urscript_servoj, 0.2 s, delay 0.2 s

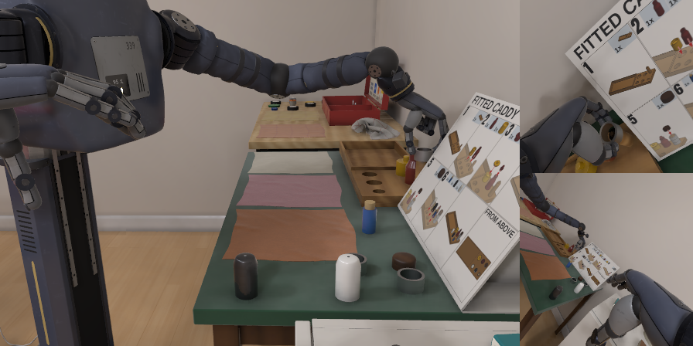R joints 87 114 -86 123 151 -50 -69, 359 -341 1032, 29 41 -87, 50 71 50, 96, tips 15 -12 123, 21 106 124, 4 106 125, -13 107 122, -28 104 102. L joints 46 58 -39 92 43 -74 44, 607 429 881, 0 0 -100, -93 -37 0, 35, tips 15 -20 124, 24 -70 125, 7 -70 125, -10 -43 56, -22 -42 51. Torso joints 638. Base. Camera 715 -664 1150, -42 86 -29, 90 43 -3
servoj([1.5120, 1.9876, -1.4952, 2.1514, 2.6311, -0.8756, -1.2000]) # right
rq_move(0) # right
set_thumb([0.015, -0.012, 0.123]) # right
set_index([0.021, 0.106, 0.124]) # right
set_middle([0.004, 0.106, 0.125]) # right
set_ring([-0.013, 0.107, 0.122]) # right
set_little([-0.028, 0.104, 0.102]) # right
servoj([0.8069, 1.0184, -0.6869, 1.6056, 0.7519, -1.2970, 0.7759]) # left
rq_move(162) # left
set_thumb([0.015, -0.020, 0.124]) # left
set_index([0.024, -0.070, 0.125]) # left
set_middle([0.007, -0.070, 0.125]) # left
set_ring([-0.010, -0.043, 0.056]) # left
set_little([-0.022, -0.042, 0.051]) # left
set_torso([0.638])
set_base([0.000, 0.000, 0.0000])

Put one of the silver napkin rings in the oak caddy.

servoj([0.7904, 1.0142, -0.6908, 1.5989, 0.7403, -1.2765, 0.7821]) # left
rq_move(201) # left
set_thumb([0.016, -0.033, 0.122]) # left
set_index([0.023, -0.063, 0.123]) # left
set_middle([0.006, -0.064, 0.123]) # left
set_ring([-0.011, -0.042, 0.056]) # left
set_little([-0.021, -0.041, 0.051]) # left
set_base([0.000, 0.000, -0.0003])
